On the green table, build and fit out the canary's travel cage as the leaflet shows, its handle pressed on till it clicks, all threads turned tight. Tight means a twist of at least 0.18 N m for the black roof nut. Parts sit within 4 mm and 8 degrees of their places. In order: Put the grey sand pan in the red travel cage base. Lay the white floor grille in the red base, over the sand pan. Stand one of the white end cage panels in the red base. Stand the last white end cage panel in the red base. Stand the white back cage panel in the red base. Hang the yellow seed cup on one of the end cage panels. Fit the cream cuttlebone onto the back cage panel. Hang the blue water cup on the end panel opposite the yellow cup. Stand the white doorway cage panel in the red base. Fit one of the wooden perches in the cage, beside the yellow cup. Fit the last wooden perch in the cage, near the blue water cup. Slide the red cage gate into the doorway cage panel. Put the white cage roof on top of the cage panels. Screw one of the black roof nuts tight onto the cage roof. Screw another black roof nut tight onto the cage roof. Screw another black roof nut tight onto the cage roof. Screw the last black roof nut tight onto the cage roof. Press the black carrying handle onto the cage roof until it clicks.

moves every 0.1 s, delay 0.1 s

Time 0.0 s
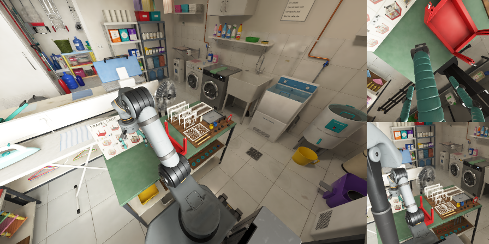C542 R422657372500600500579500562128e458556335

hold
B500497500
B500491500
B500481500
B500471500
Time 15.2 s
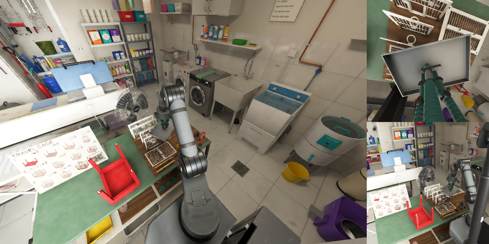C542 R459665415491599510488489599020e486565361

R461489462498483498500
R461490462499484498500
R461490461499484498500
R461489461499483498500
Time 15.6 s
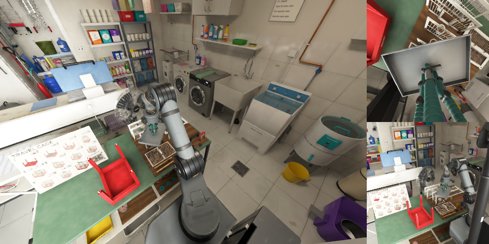C542 R442660399492599507464491593020e477560351

R461489462499483499500
R461491462499483499500
R461492462499483499500
R461495461499483499500
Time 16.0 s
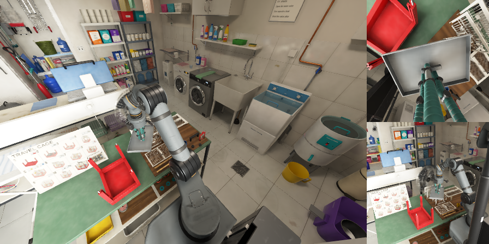C542 R425656382493600504441493581020e468557342

R461498460498483499500
R461500461499483499500
R460501462499483499500
R460501461499484500500
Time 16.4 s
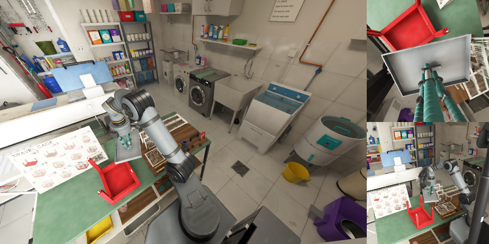C542 R408655365495600501422495563020e458558334

R461501461499484500500
R463502463499484500500
R467505467498485500500
R475508476499489500500
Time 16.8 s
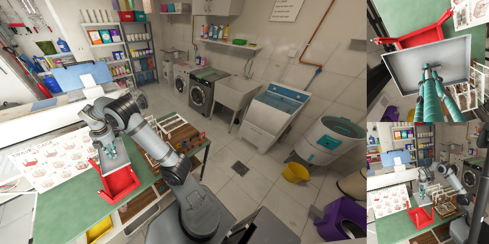C542 R391656349496600498409497542019e446561327

R485510486500494501500
R493507493500497501500
R498504497
hold
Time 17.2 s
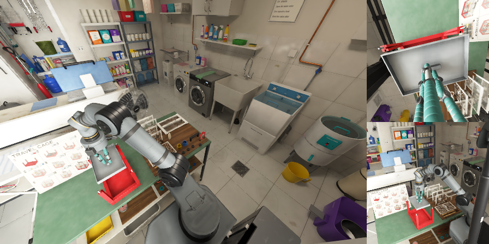C542 R385660343496600497406497534019e439565324

hold
hold
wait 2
R500506499501499500500
R501514497502499499500
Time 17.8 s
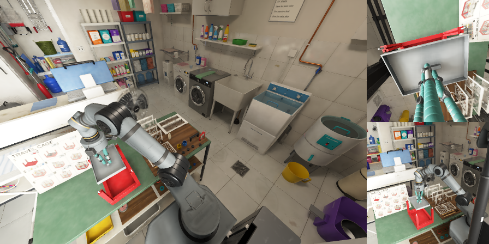C542 R385660343496600497406497534019e439565324

R502526497503499498500
R501536498
R500542499
R500543500
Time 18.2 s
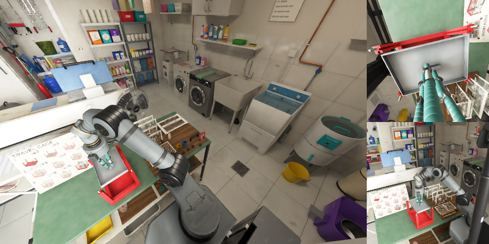C542 R386671342498600500405498533019e435569324

R501542500
R500542499
R500540500
R500535500
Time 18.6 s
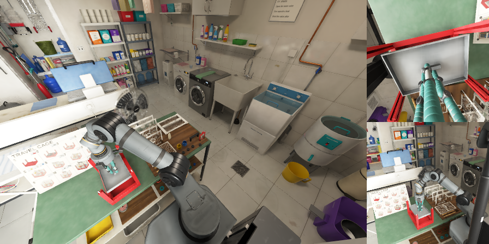C542 R386690341498600500406499533019e429578326

R500526500
R500517500
R500509500
R500504500501500500500
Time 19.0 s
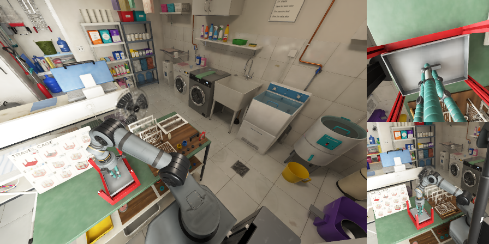C542 R386702341498600500405498533019e426586327

hold
R500500500
hold
hold
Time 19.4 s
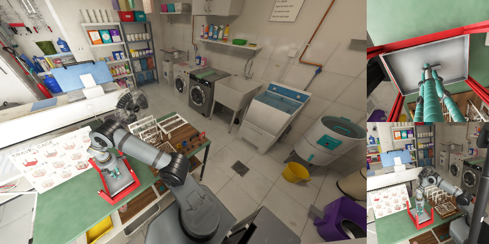C542 R386703341498600501405498533019e425587327

hold
R501503500
R501506500
R501509500500501500500
R500511501
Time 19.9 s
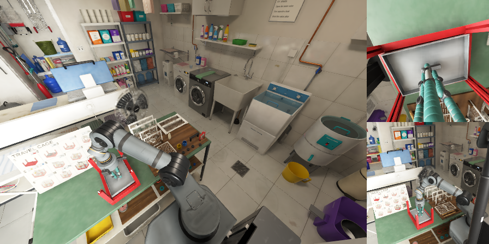C542 R386705341498600501406498533019e425588327

R500512500
R500513500
R499512500
R499510500
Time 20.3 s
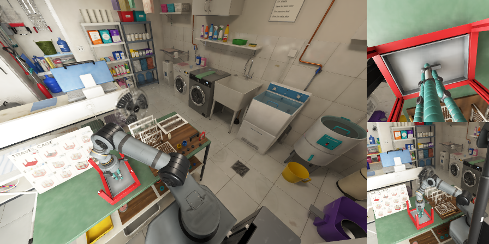C542 R386711342498600501406498533019e423591328

R500507500
R501504500
hold
hold
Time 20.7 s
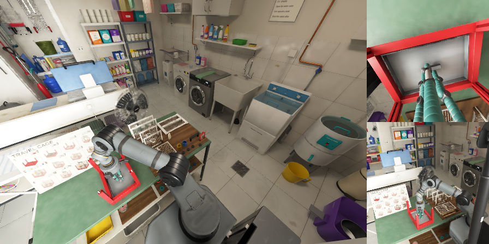C542 R386713342498600501406498533019e422594328

R506500499
R513500499
R521499499499500500500
R529500500
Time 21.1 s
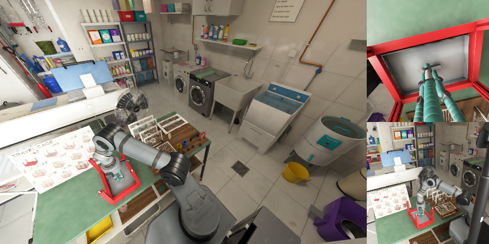C542 R388713341496600501406496533020e424593328

R533500499
R534499499
R531500499
R521499499
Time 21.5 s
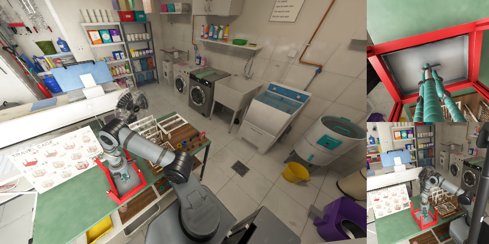C542 R399713341496600501406495533020e429588330

R513499499
R509499499
hold
hold
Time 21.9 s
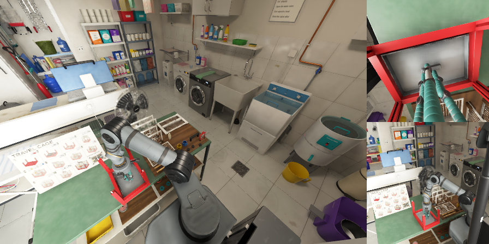C542 R403713341496600501406496533020e431586331

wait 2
R502500500
R500501500
R498501501
R497501501
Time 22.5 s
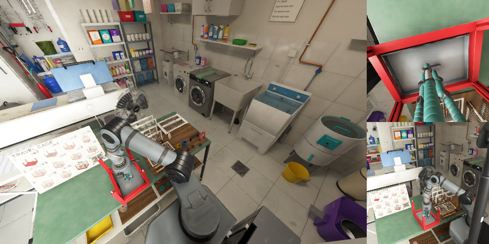C542 R403713341497600501406497533020e430587331

hold
hold
hold
R500500500500500500520
hold
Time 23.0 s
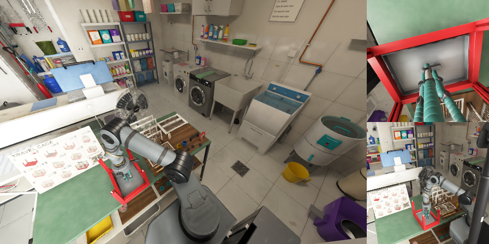C542 R402714342498600501406498533020e430588331

hold
hold
hold
hold
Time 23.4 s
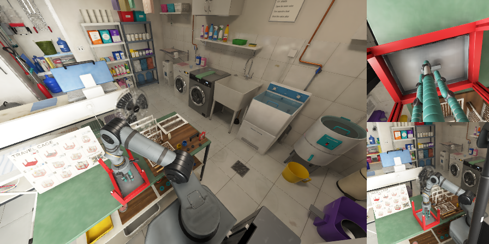C542 R402714341498600501406498533040e430588331

hold
hold
R500492500
R500482500
R500468500
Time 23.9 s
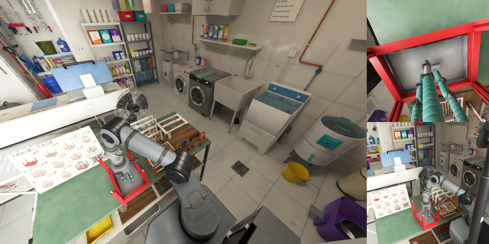C542 R402711341498600501406498533040e430587331

R500456500
R500448500
R501447500
R500446500
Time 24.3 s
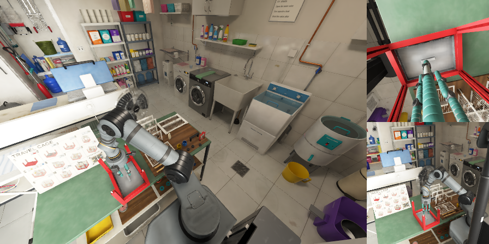C542 R402692342497600501406497533040e437573328

R500447500
R501448501
R502451503500502499500
R507463509500505499500
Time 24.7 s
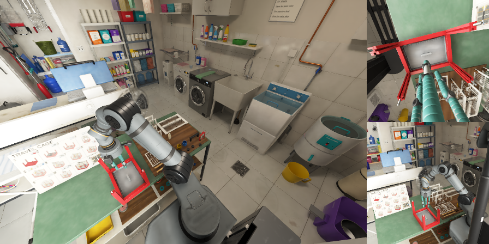C542 R402669342497600501406497534040e447561325

R514476517499509499500
R524489528499516499500
R531496537499521499500
R535500541499524499500
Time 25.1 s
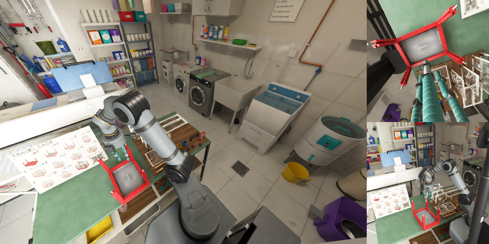C542 R410660351498600500414498550040e456556326

R535502540500524499500
R533510538500522499500
R530518535500520500500
R527529531500519500500
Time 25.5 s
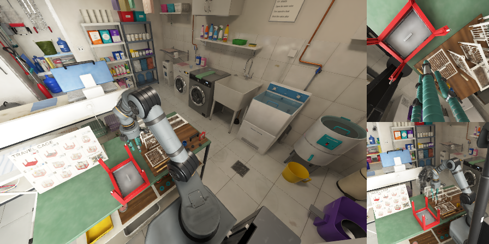C542 R425662368499600500436499577040e463556336

R524537527500517499500
R522541526500515499500
R521541526501515500500
R522541526501515500500
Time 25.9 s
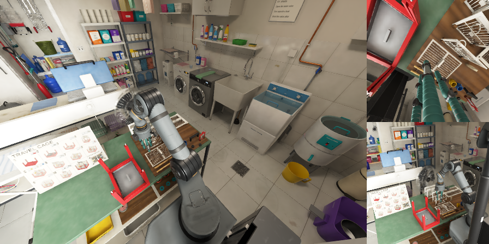C542 R435679380500600499457501590040e465563347

R522541525501515500500
R520539524501514500500
R518535523501513500500
R514526517501510500500
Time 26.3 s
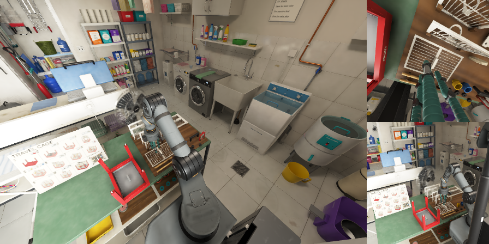C542 R445696390500600499478501598040e465574360

R509517511501506501500
R505509506501503501500
R503504503
R501501501500501500500
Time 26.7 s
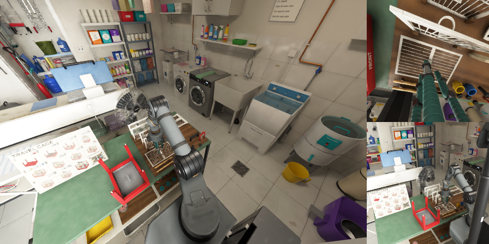C542 R448703395499600500486500599040e467581366

hold
hold
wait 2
R500506499
R500513499
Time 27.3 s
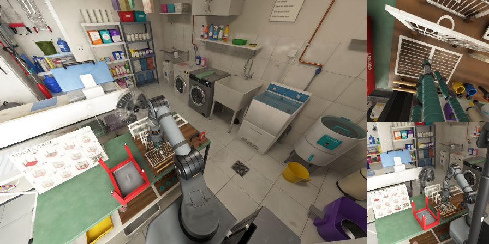C542 R449703395500600500487500599040e467581366

R499519499
R500521499
R500518500
R500513500
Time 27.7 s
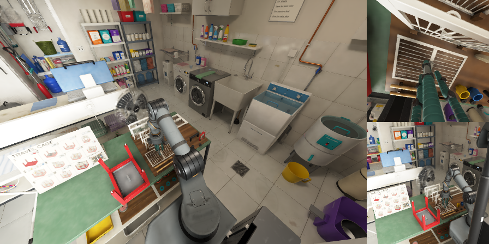C542 R449710394500600499487501599040e466587368

R500508500501500500500
R500505500
hold
hold
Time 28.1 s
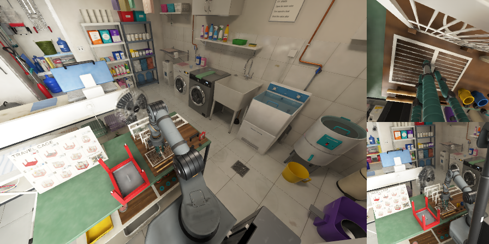C542 R449715394500600500487500599040e465590369

hold
hold
R500500500500500500460
hold
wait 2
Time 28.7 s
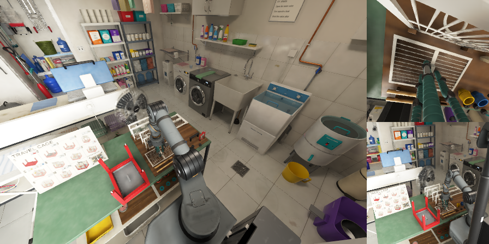C542 R448715394500600500487500599036e465590369

hold
hold
hold
hold
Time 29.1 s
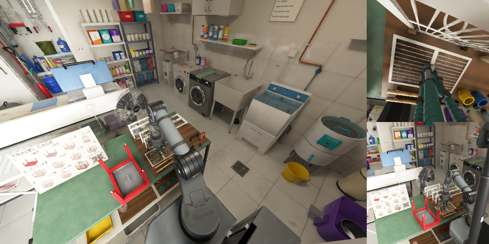C542 R448715394500600500487500599020e465590369

hold
hold
hold
hold
R500492500
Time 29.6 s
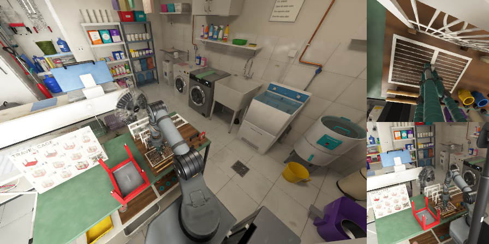C542 R448715394500600500487500599020e464590369

R500482500
R499468498500502500500
R497457495500504499500
R493450493499505499500
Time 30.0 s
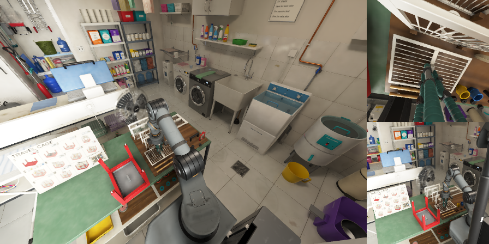C542 R448707394499600501488499599019e466584366

R491449491499507500500e508468479
R490449490499508500500e509470477
R491449490499508500500
R490449489499508500500
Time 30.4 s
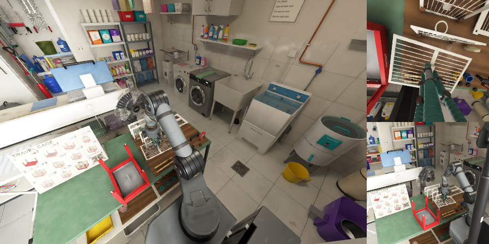C542 R445685391500600501498499600019e469569357

R488450489500509499500
R486455487500512499500
R483462483499515499500
R477475476499520500500
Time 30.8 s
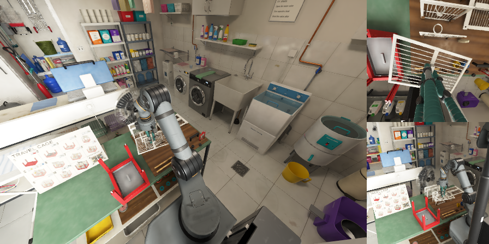C542 R440664386500600501512499599019e471559347

R470487470500525500500
R466496466500528499500
R464499464500529499500
R465500464500530500500
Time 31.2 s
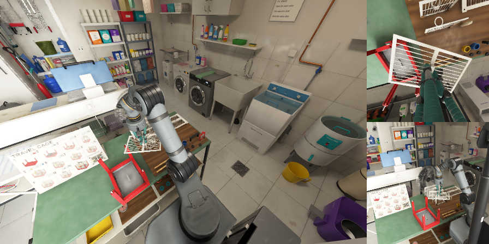C542 R428657374500600500546500589019e465555337

R466500464500530501500
R466499465499530501500
R465499465500530501500
R466501467500528500500
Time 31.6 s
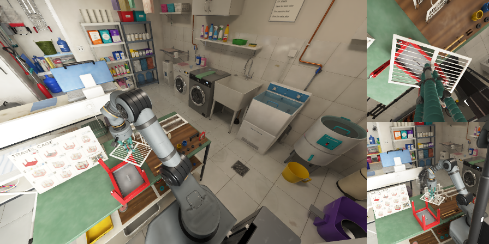C542 R413657358500600500580500559019e455555329

R471502470500525500500
R479504478500519501500
R486506486500512501500
R493505493500506501500
